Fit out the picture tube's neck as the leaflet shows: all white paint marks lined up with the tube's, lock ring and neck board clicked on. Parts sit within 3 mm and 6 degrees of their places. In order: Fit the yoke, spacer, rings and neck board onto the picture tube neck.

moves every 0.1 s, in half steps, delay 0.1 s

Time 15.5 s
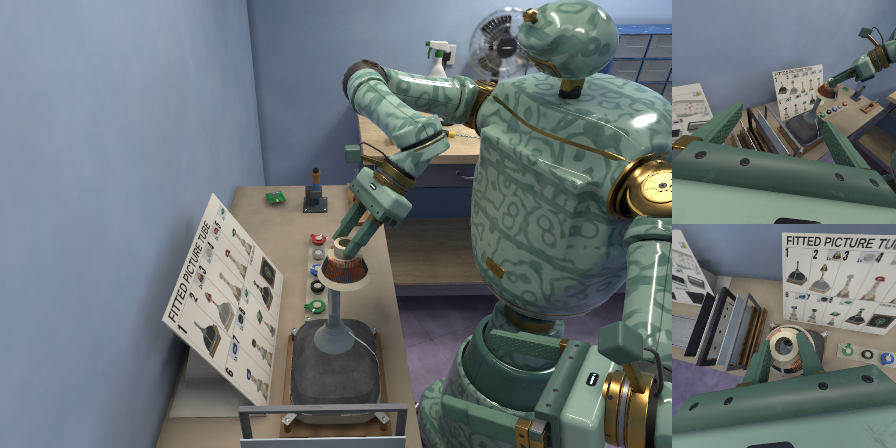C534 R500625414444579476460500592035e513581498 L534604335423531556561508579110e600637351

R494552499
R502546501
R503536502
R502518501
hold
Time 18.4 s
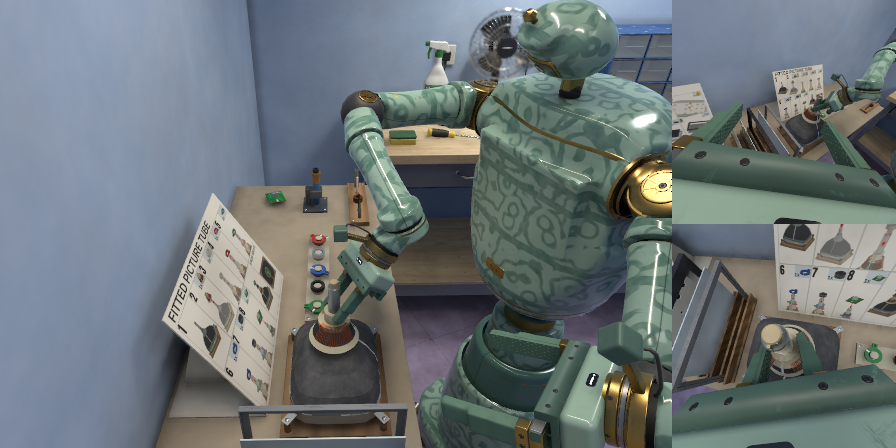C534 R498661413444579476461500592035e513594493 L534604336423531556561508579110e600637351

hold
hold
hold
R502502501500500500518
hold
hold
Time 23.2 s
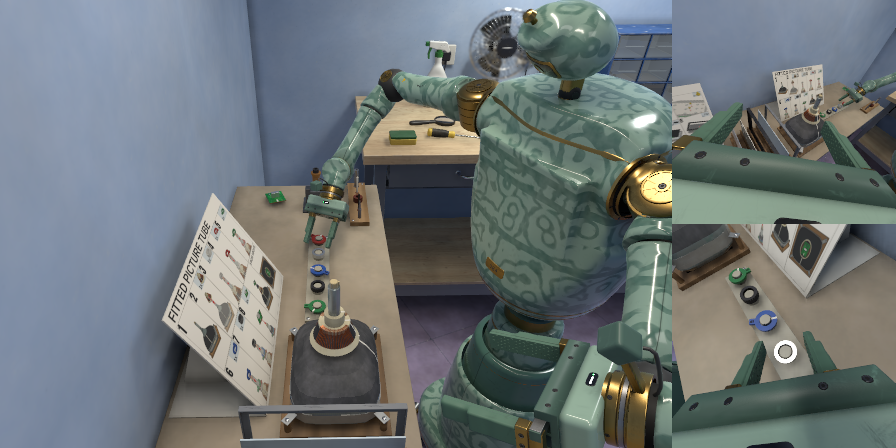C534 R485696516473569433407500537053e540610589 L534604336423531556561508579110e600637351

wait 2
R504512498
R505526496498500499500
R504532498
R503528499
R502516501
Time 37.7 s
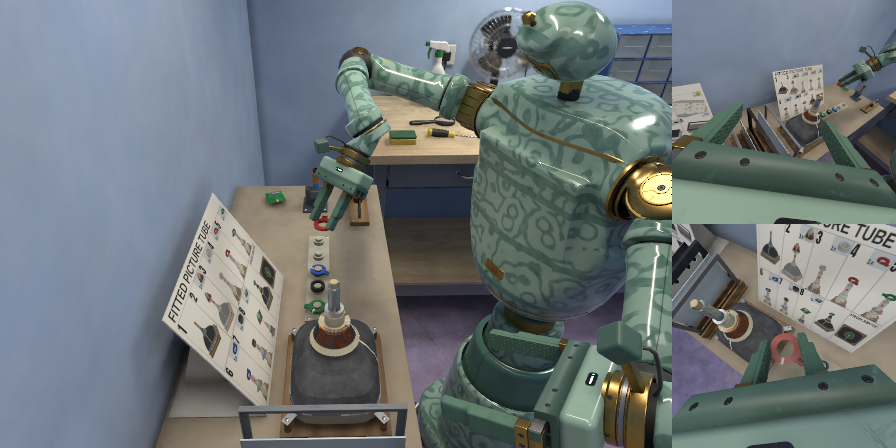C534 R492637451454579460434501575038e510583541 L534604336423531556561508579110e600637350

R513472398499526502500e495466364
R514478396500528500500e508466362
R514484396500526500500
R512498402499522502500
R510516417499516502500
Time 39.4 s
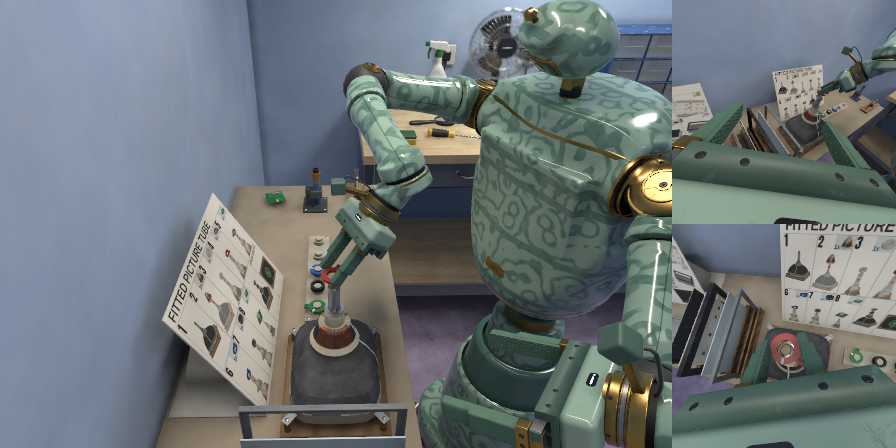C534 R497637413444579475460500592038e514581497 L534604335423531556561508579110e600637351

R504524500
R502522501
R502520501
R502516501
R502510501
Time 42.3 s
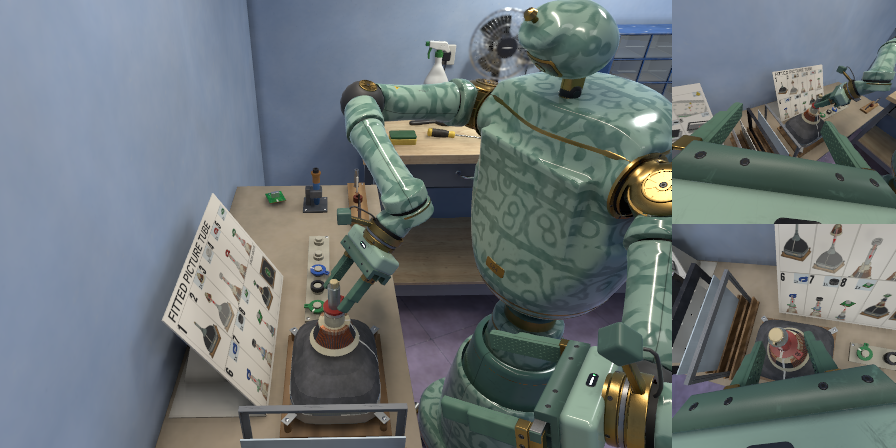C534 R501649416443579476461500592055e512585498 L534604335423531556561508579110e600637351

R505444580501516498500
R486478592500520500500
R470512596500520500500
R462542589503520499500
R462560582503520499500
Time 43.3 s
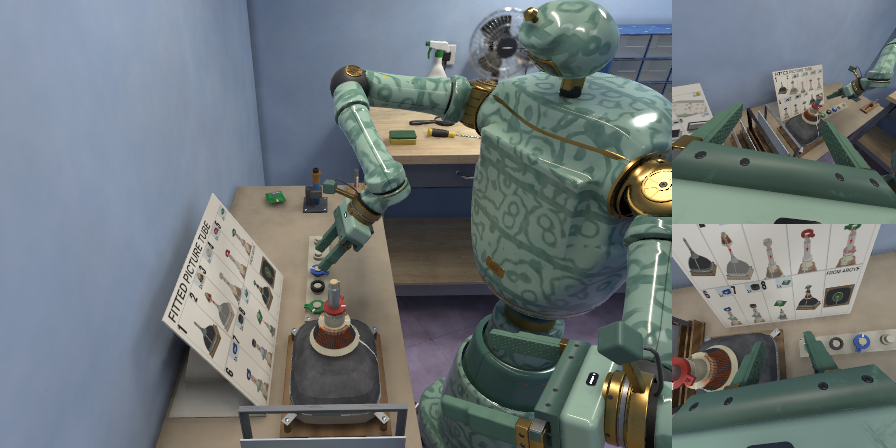C534 R490663455439579495492500600055e506593523 L534604336423531556561508579110e600637351

R484596542500520500500
R489598533500520500500
R492596528500518500500e502548478
R497586521500514500500e503536472
R497570512499508502500e505530473
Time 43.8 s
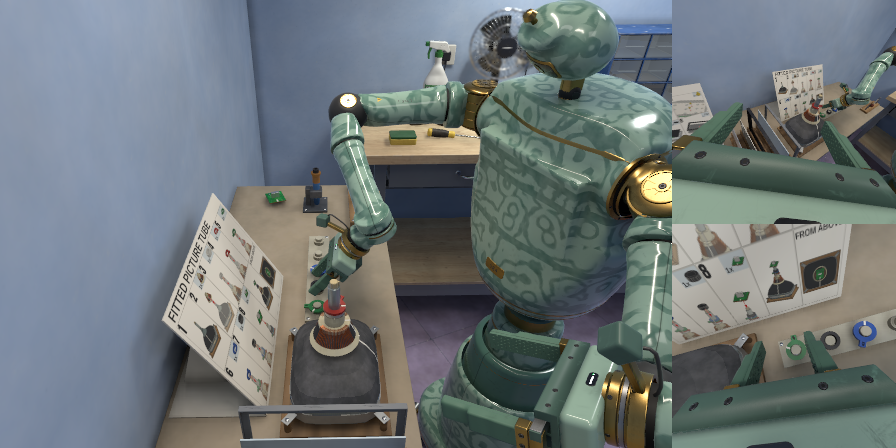C534 R486689464439579506509500600055e506606519 L534604336423531556561508579110e600637351

R500550504e504524481
R501530503e503514488
R502512501
hold
hold
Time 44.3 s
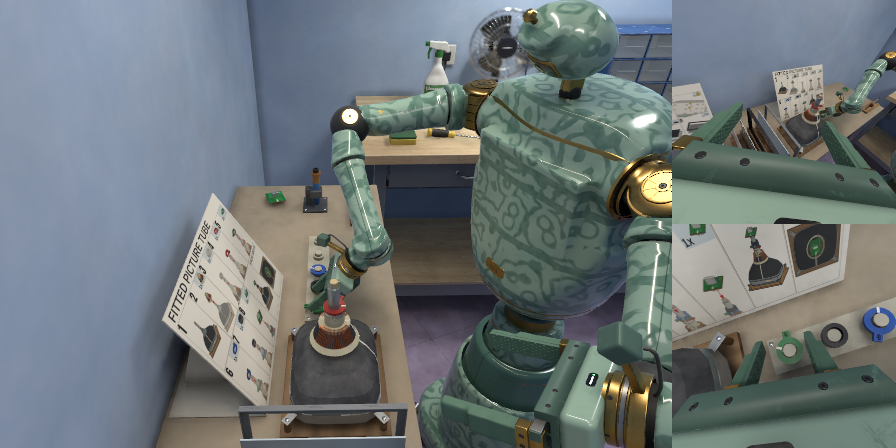C534 R485699465439579507512500599055e507610516 L534604336423531556561508579110e600637351

R502498501
hold
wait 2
R502512504500502500500
R505524508e502508489
R505528508e503508483
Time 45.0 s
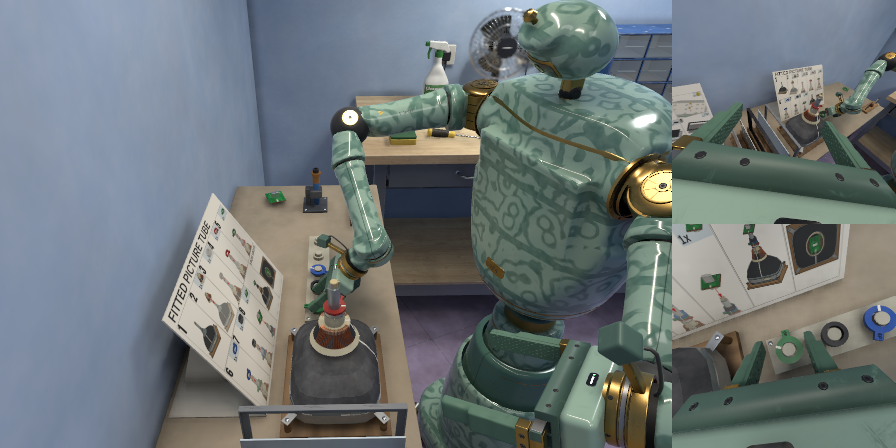C534 R486701466439579508512500599055e507611515 L534604336423531556561508579110e600637351

R502524504e503508488
R501516503
hold
hold
hold
R503498499500500500460
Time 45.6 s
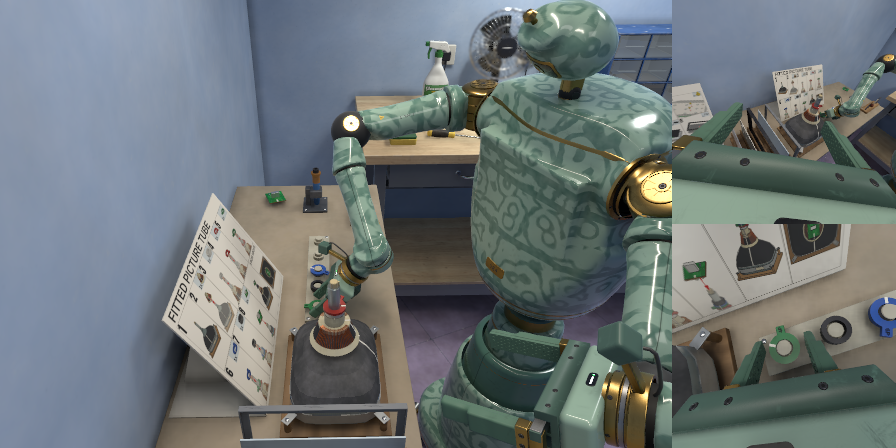C534 R486705466439579508513500599055e507612514 L534604336423531556561508579110e600637351

R502498501500500500460
R500498500500500500460
R500500500500500500490
R500492500500500500490
R500478500500500500490
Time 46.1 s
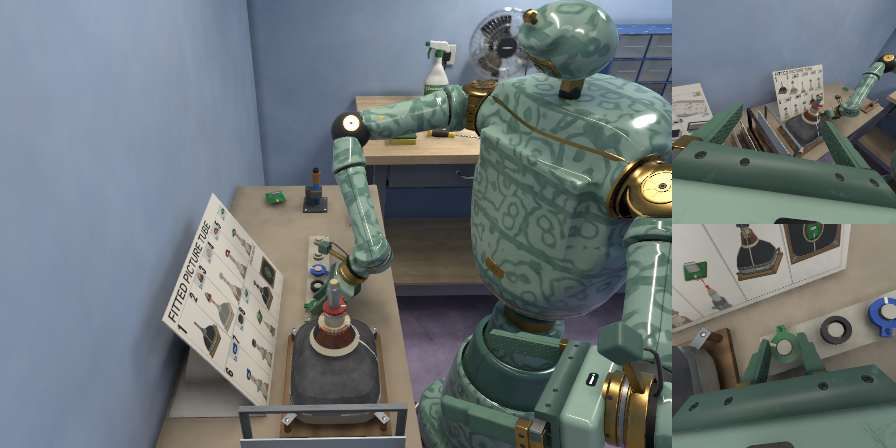C534 R486705466439579508513500599038e507612514 L534604336423531556561508579110e600637351

R500462496500492500500
R502450492500480500500
R502444489503470499500
R502444485503466499500
R501446482500464500500
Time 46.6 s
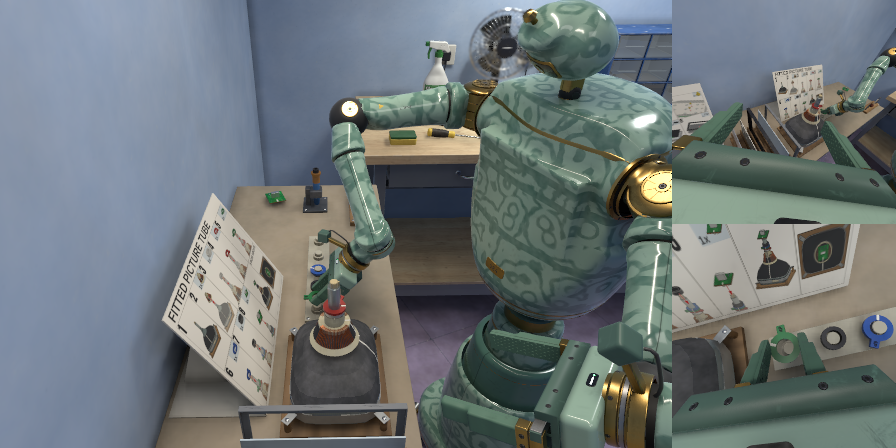C534 R486693464439579498496499600038e506602519 L534604336423531556561508579110e600637351

R502448480498464499500e500454531
R503448479500462500500
R505448477500462500500
R505450477500462500500
R506450475500464500500
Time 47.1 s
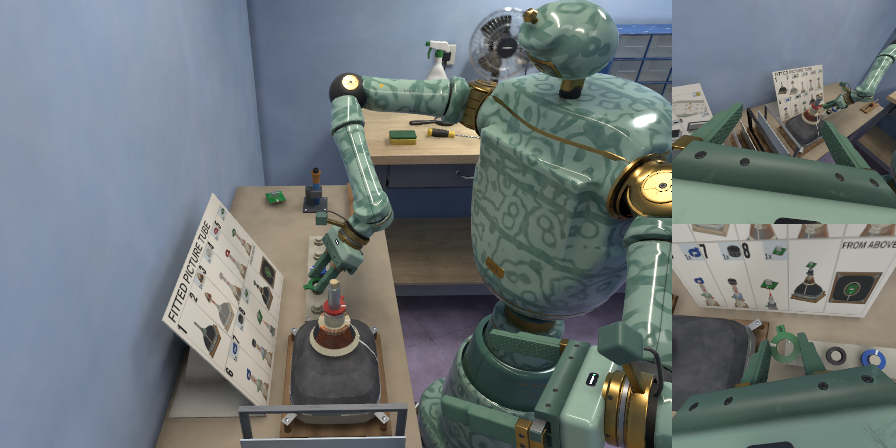C534 R487680459443579478463499593038e506591527 L534604336423531556561508579110e600637351

R507450474498464499500
R508452472498462499500e506480536
R507452474500462500500e506484532
R507452474501464498500e507482527
R507452469501464498500e506482525
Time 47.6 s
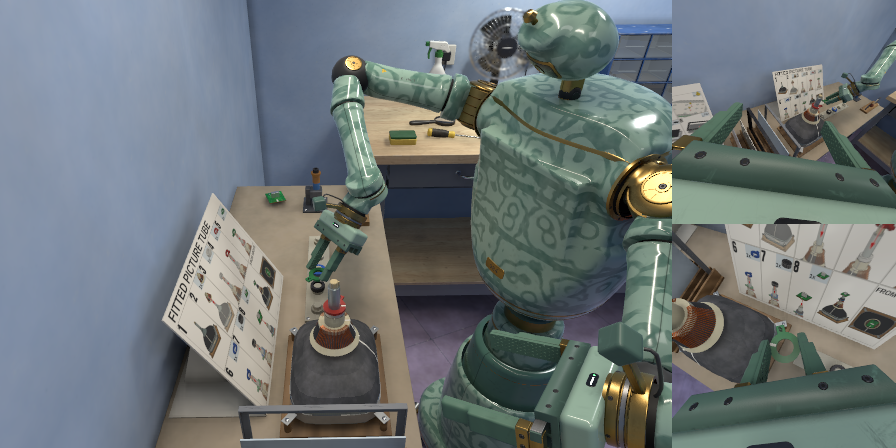C534 R489667452454579460434499575038e508584535 L534604336423531556561508579110e600637351

R507452469500462500500e509482517
R510456468500462500500
R508454467498462499500
R510456468498464499500e506480501
R511456467500464500500e503488502
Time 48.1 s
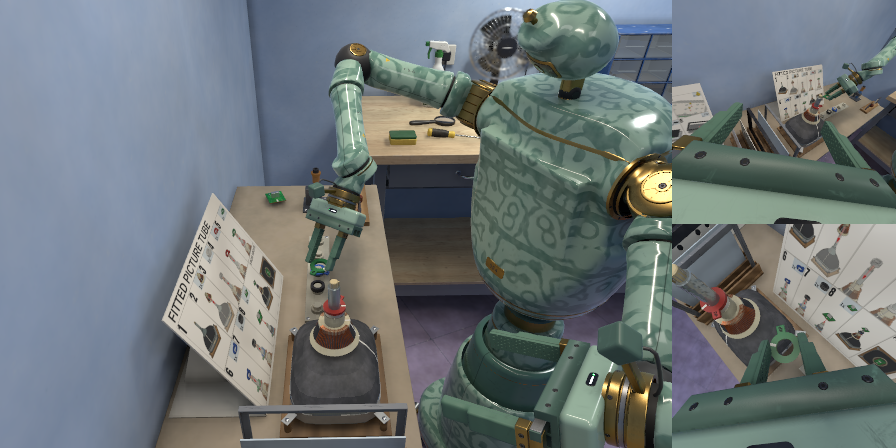C534 R491655443470579447412500548038e510578537 L534604336423531556561508579110e600637351

R511456467500462500500
R510458464500462500500
R511460462500462500500
R513460463500462500500
R513462463500462500500
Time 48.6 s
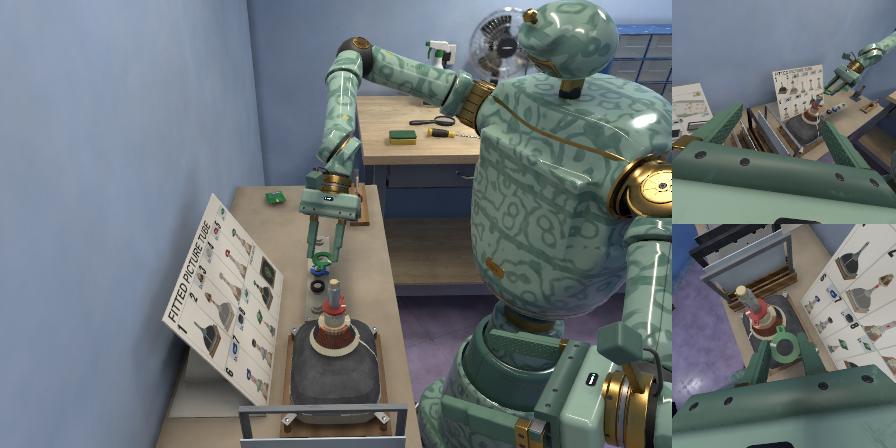C534 R494644434490579440401500516038e510577534 L534604336423531556561508579110e600637351

R512464461500462500500
R513466459500462500500
R513468459500462500500
R514472457500462500500
R513478454500462500500
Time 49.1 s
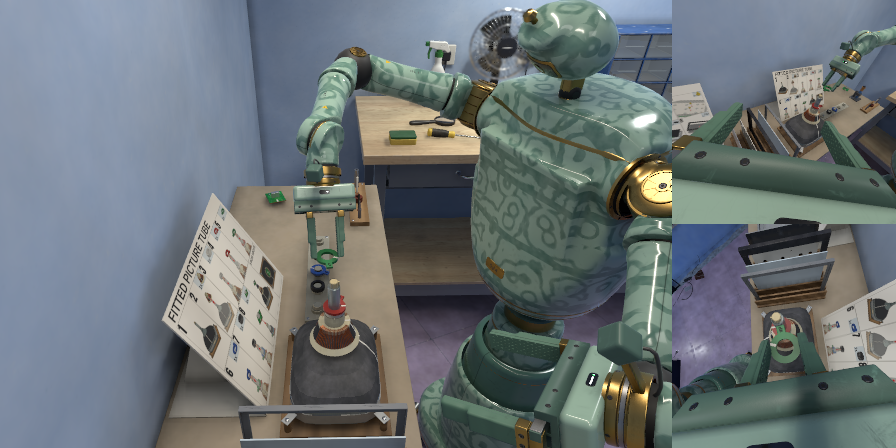C534 R497635423511579440402500482038e508582524 L534604336423531556561508579110e600637351

R513492454500468500500
R512510456500476500500
R509522466497486501500
R504526481497494501500
R500520496
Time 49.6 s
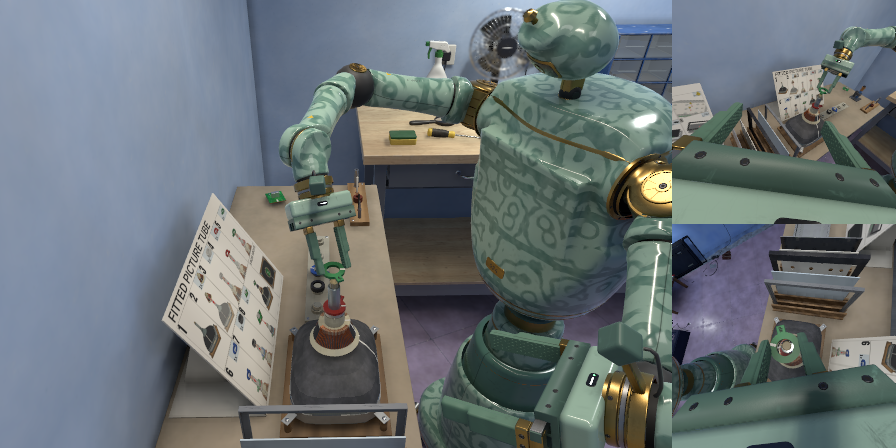C534 R500636412525579444408501460038e508587512 L534604335423531556561508579110e600637351

hold
hold
hold
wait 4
R503508502
R502516504
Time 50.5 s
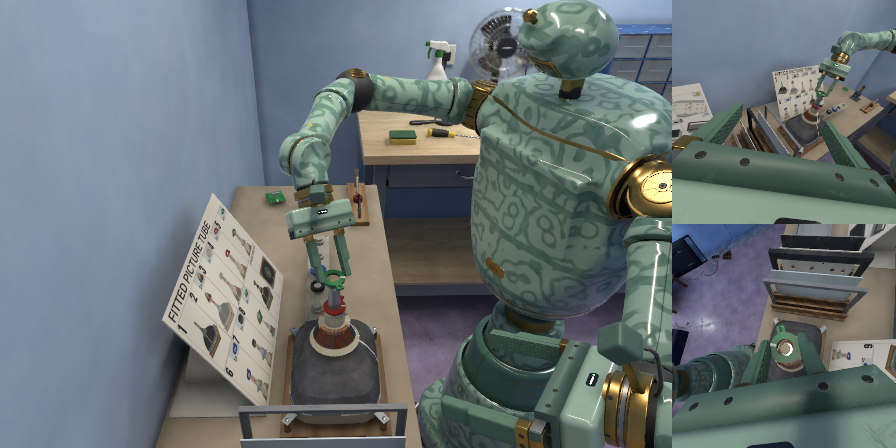C534 R499638412525579444408500460038e508588512 L534604336423531556561508579110e600637351

R502518504502502501500
R502516501
R502514501
R502514501
hold
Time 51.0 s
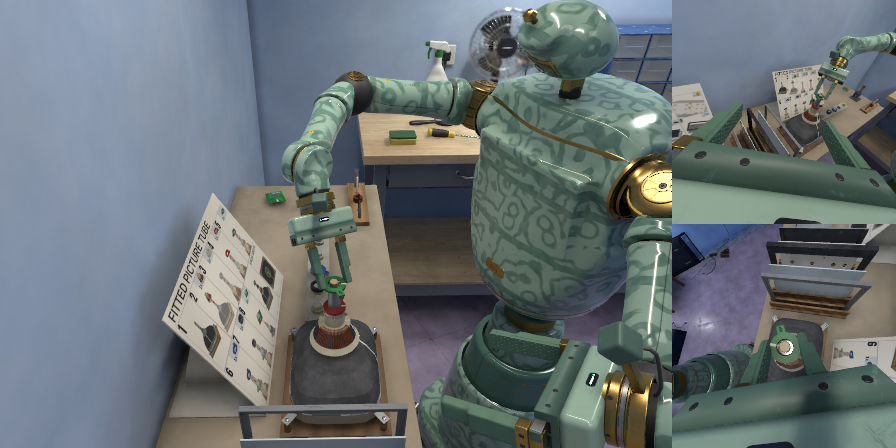C534 R500643412524579444408500461038e508590512 L534604335423531556561508579110e600637351

hold
R500500500
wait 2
R502498501
R502500501
R502510501
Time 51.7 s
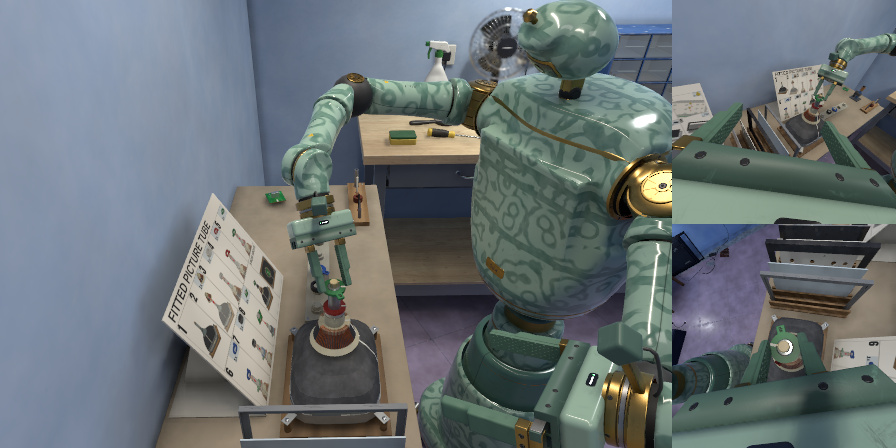C534 R500643412524579444408500461038e508590512 L534604336423531556561508579110e600637351

R502524501
R502538501
R501544503
R501536503
R501524503
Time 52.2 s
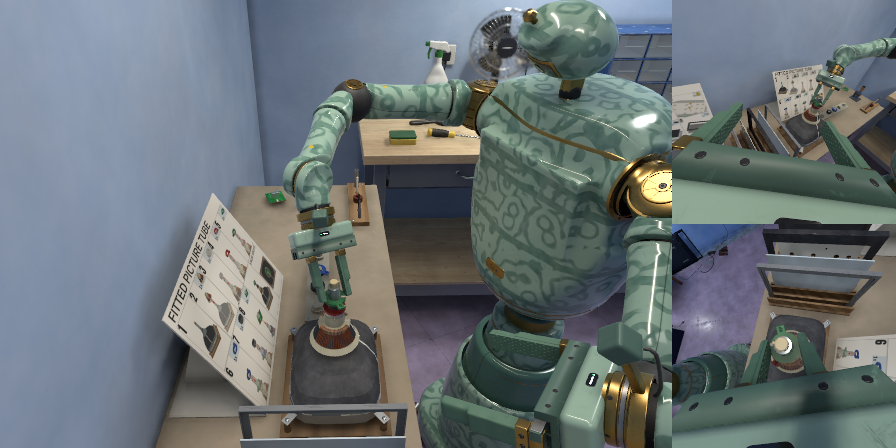C534 R500652412524579444408500461038e507595512 L534604335423531556561508579110e600637351

hold
R502502501
hold
hold
R502502501500498500517
hold
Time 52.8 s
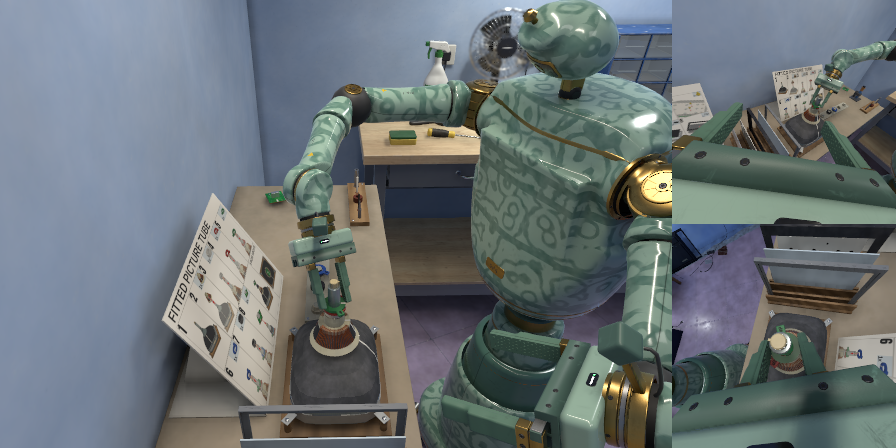C534 R500654412524579444408500461038e507596512 L534604336423531556561508579110e600637351

hold
hold
hold
hold
R496486511
R492474525499500502500
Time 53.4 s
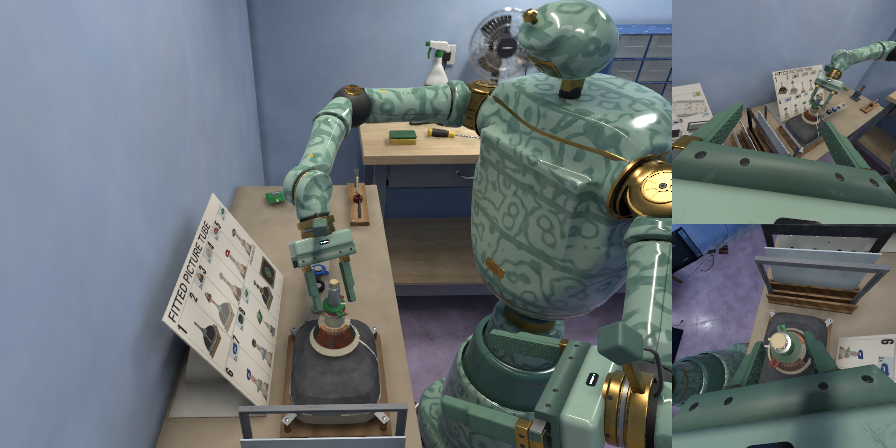C534 R499653413524579444408500460055e507596512 L534604335423531556561508579110e600637351

R486464555e495472551
R481464582500498500500e496472572
R480478603500492500500e498488588
R484498612501486498500e504498591
R487520614501484498500
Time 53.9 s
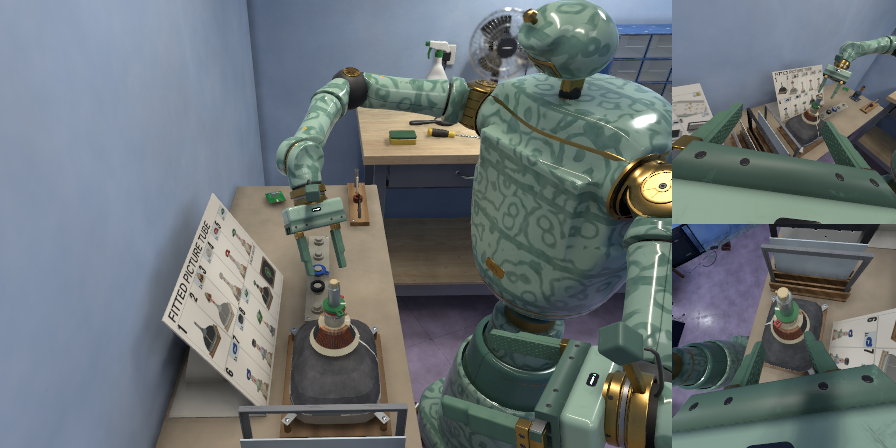C534 R495647434526579444410499456055e507592531 L534604336423531556561508579110e600637351

R488532612501484498500
R491542611501482498500
R492548610503482499500
R493556605503484499500
R494560604501484498500
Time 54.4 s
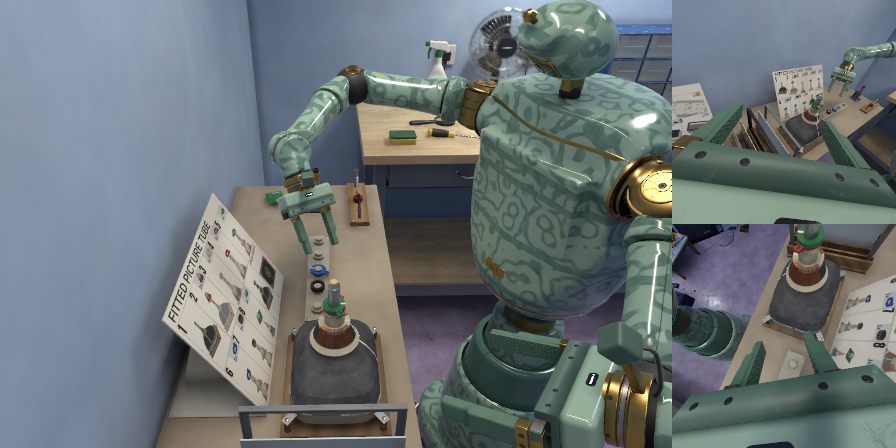C534 R492658462534579449417499444055e510597550 L534604336423531556561508579110e600637351

R493566601501484498500
R492568598502484501500
R494572592502484501500
R496578588501484498500
R494584583501484498500e504528505
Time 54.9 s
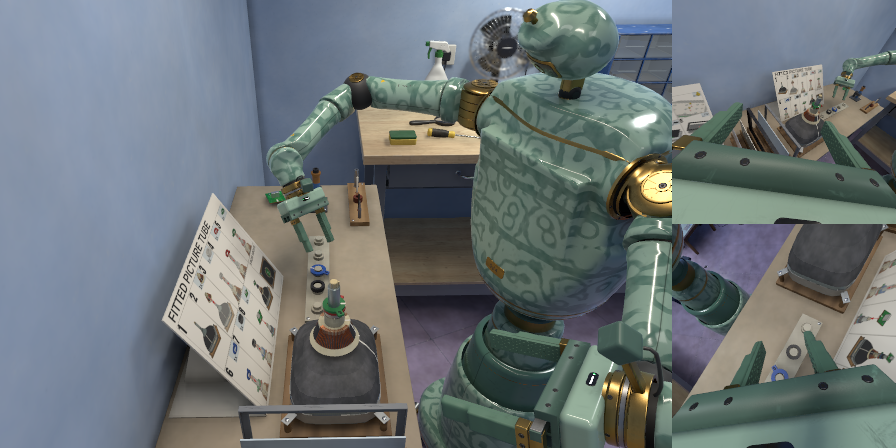C534 R490676487541579454426499433055e514606560 L534604336423531556561508579110e600637351

R493588573502484501500
R495584555502486501500
R499576537502490501500
R499556521
R500536507
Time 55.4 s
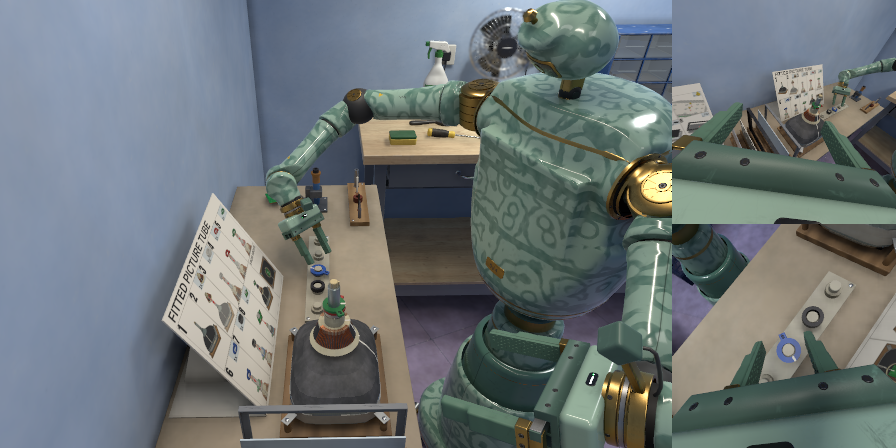C534 R489697500546579459433500425055e514615557 L534604336423531556561508579110e600637351

R499516502
hold
R500500500
hold
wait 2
R500508496
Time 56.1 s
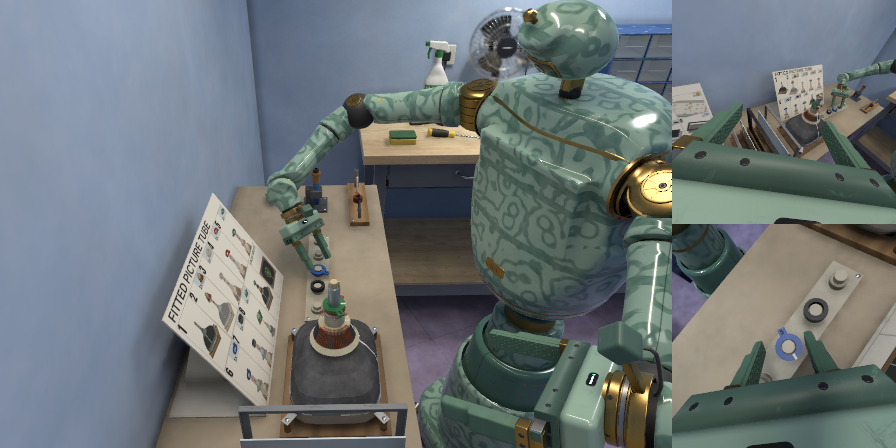C534 R489699500545579459433500426055e514616556 L534604336423531556561508579110e600637351

R500516493501498498500
R501522494
R501522498500500500500
R502514501
hold
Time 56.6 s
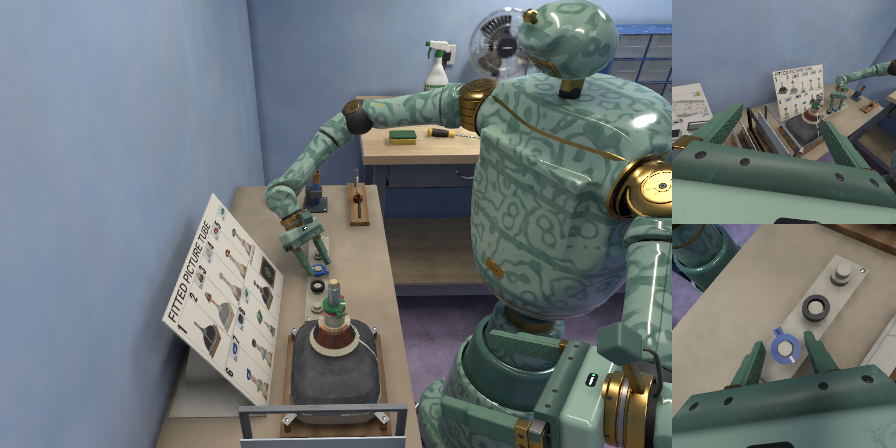C534 R488704499546579459434500425055e513619553 L534604336423531556561508579110e600637351

hold
hold
R500500500500500500460
R500498500500500500460
R503498499500500500460
R502498501500500500490
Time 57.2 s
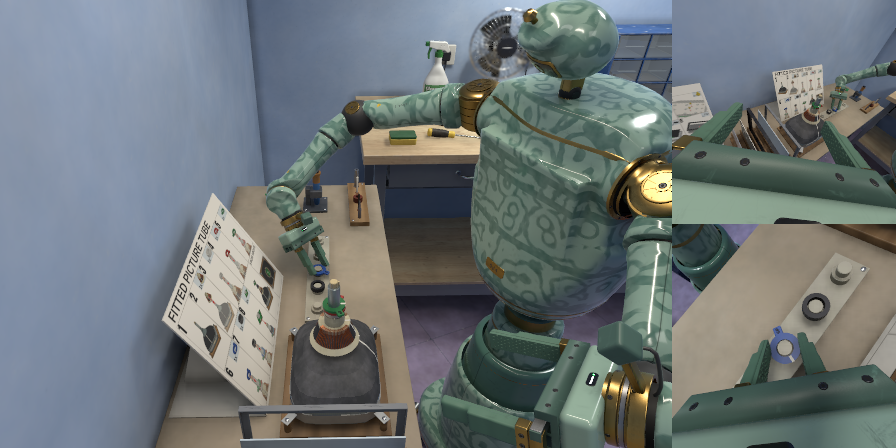C534 R489704499546579459434500425038e513619553 L534604336423531556561508579110e600637351

R500492500500500500490
R499476497500502500490
R500460493500510500500
R501446487498522499500
R501442482498532499500
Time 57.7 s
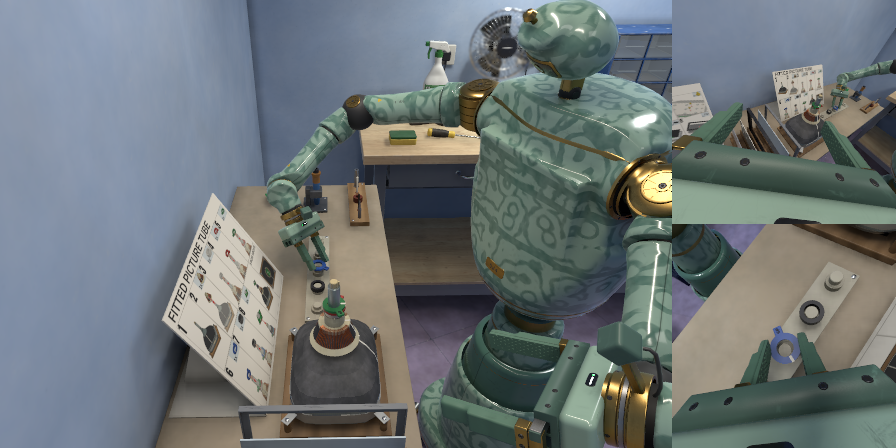C534 R488697498543579456428500431038e514615558 L534604336423531556561508579110e600637351

R499444478497536501500
R499448474499538502500
R500448472500540500500e518470536
R500448469498540499500e516470531
R501450468498540499500
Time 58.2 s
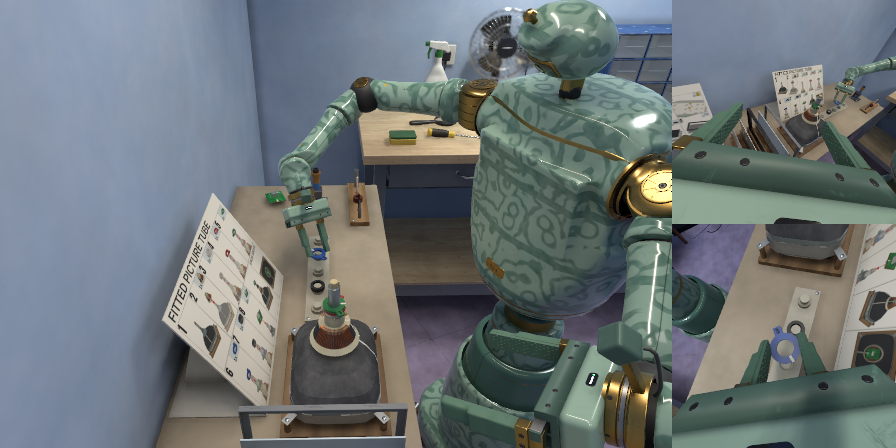C534 R488683491525579444409500460038e519607569 L534604336423531556561508579110e600637351

R500452465498538499500
R500454465497538501500
R500454465499540502500
R500454465500540500500
R501456463498540499500
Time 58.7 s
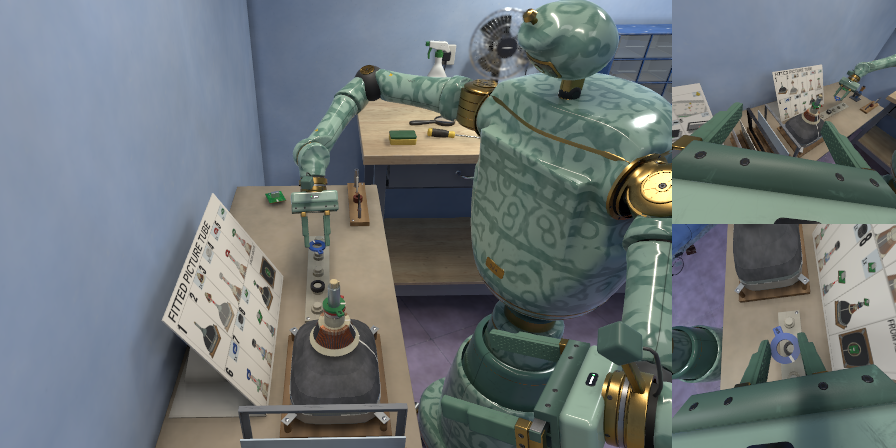C534 R488671482503579439400500494038e522601573 L534604336423531556561508579110e600637351

R502458462498538499500
R502458462500538500500
R501458459500540500500
R501460459498540499500
R503462460498540499500e482474468
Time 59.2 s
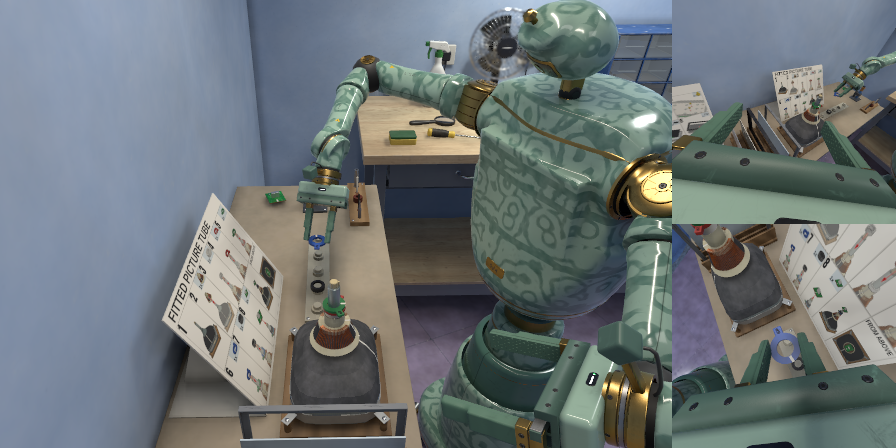C534 R489660471482579441404500529038e520595569 L534604336423531556561508579110e600637351

R503462460500540500500
R503462460500540500500
R501462459500540500500
R501464459499542502500
R504466458499540502500
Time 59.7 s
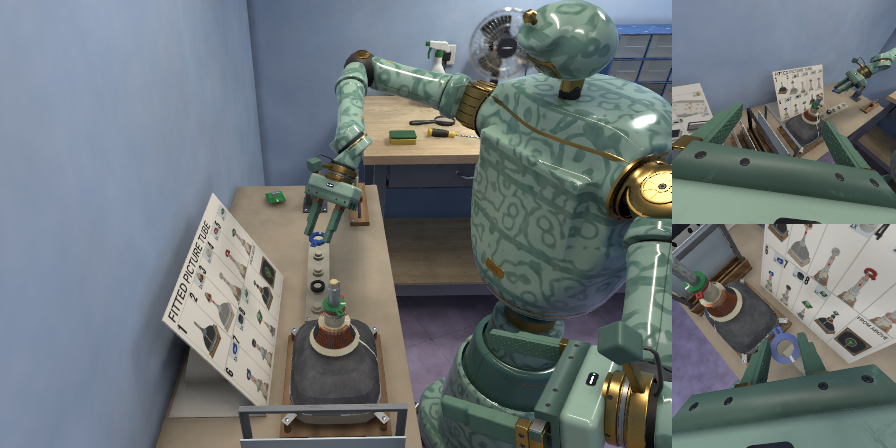C534 R489651461462579451421500561038e514589557 L534604336423531556561508579110e600637351

R505466456498540499500
R507468457500540500500
R507470457500540500500e486460415
R507470457500538500500e492462413
R507470457500538500500
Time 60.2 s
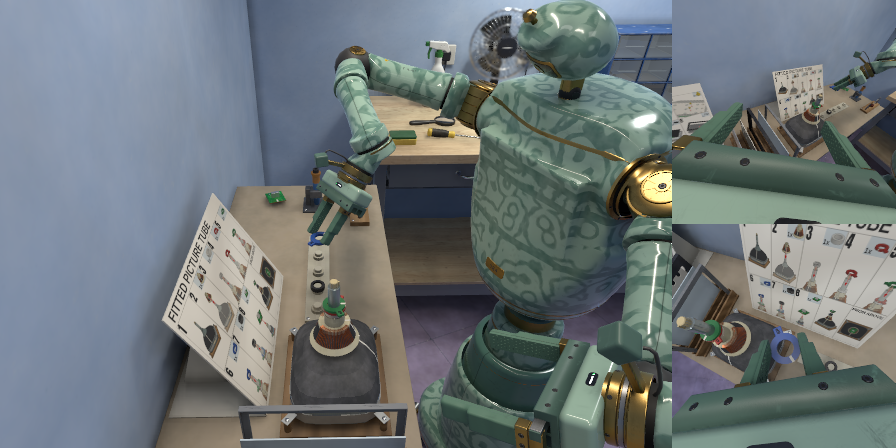C534 R490643449448579468448500585038e509581537 L534604336423531556561508579110e600637351

R508472456500538500500
R508472456499540502500
R510474457500540500500
R510476457500538500500
R509478454500538500500
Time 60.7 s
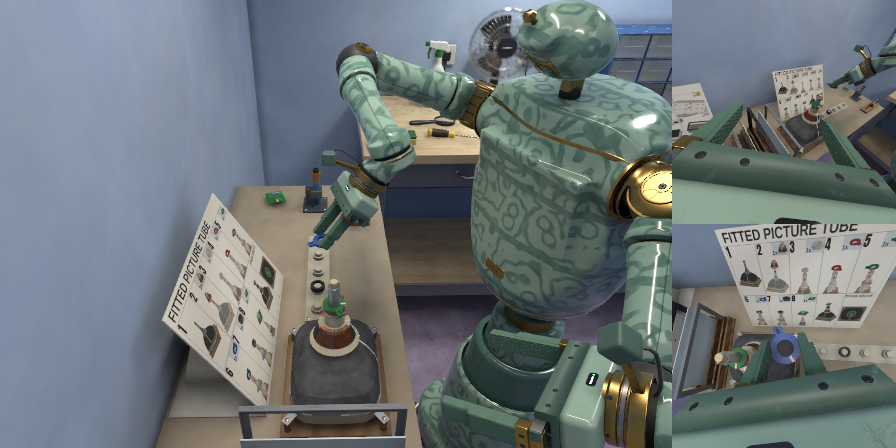C534 R492636438440579488481500598038e511575513 L534604336423531556561508579110e600637351

R509480454499538502500
R512480453499538502500
R512484453500538500500
R512488453500538500500
R512492453499538502500
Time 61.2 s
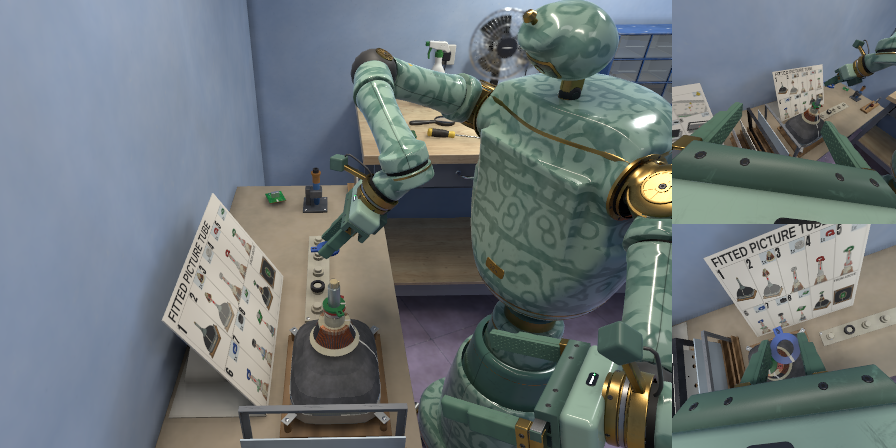C534 R495632425440579511517500599038e520573490 L534604336423531556561508579110e600637351

R513500452499534502500
R513512452499528502500
R509522461499518502500
R505526477
R501520494
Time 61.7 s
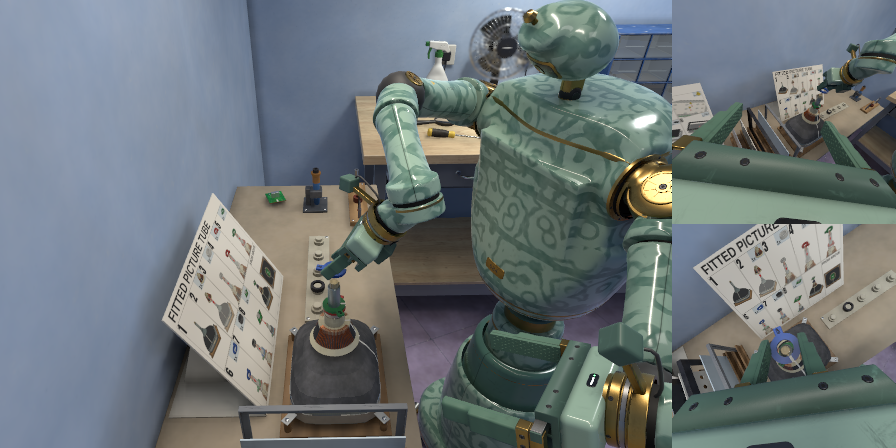C534 R497636414443579523538500592038e530579473 L534604335423531556561508579110e600637351

R500510500
hold
hold
hold
hold
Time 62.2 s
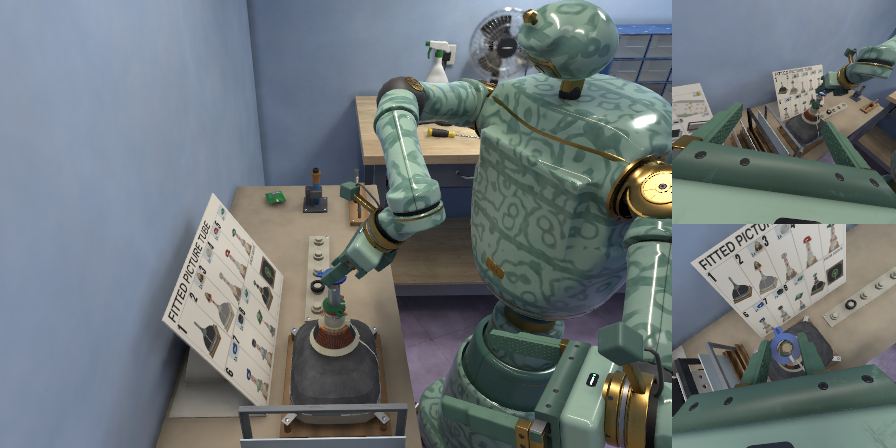C534 R497637414443579523538500593038e530580473 L534604335423531556561508579110e600637351

R501498503
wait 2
R499508502501500498500
R499518502
R499524502
R501524503
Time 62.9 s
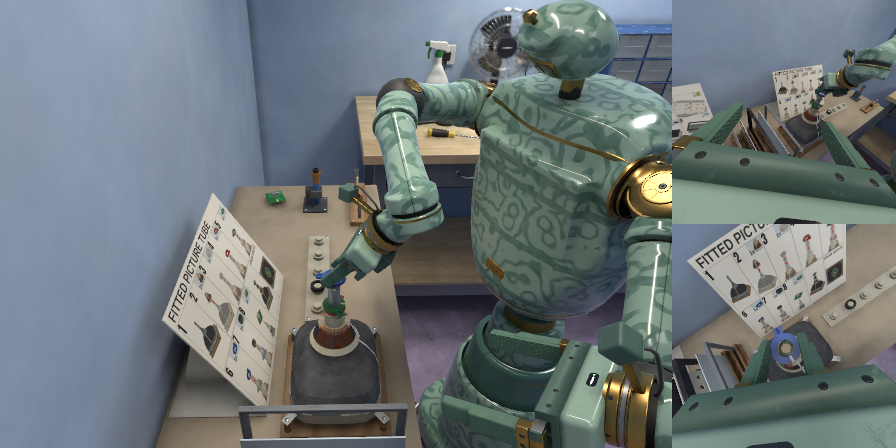C534 R497640415443579523538500593038e529582473 L534604336423531556561508579110e600637351

R501520503
R502516501
hold
R500502500
hold
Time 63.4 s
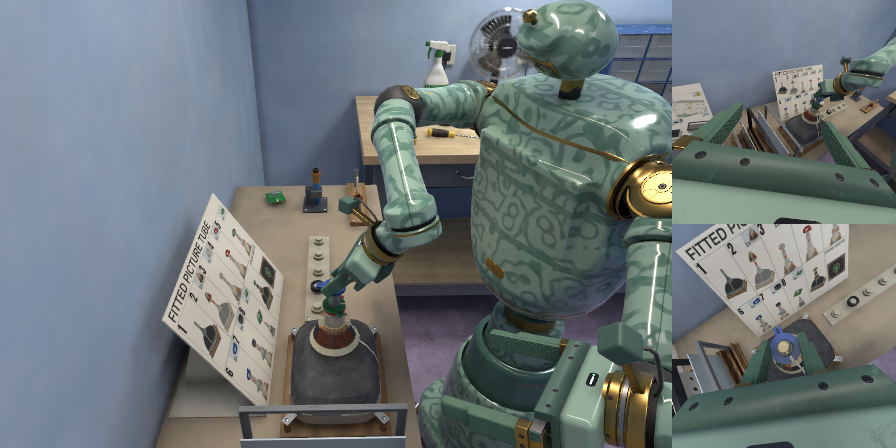C534 R497644415443579523538500593038e528584472 L534604335423531556561508579110e600637351

hold
hold
R502510501
R502520501
R502534501
R502540501
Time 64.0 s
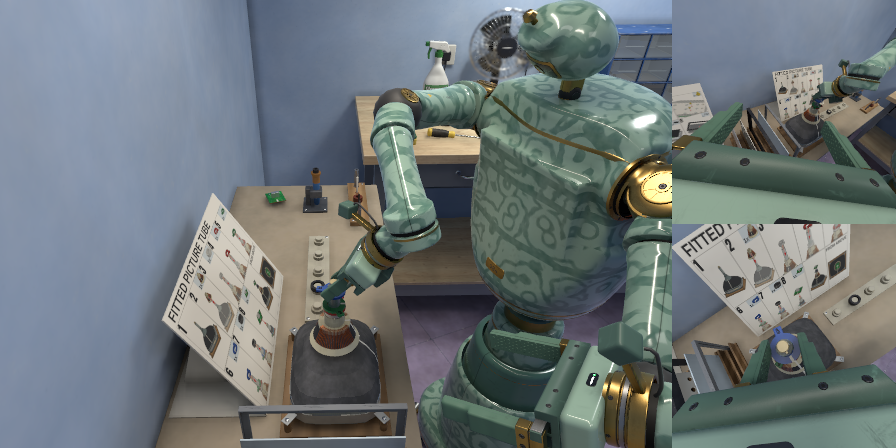C534 R497648415443579523538500593038e528587472 L534604336423531556561508579110e600637351

R502532501
R502520501500498500500
R500508500
hold
hold
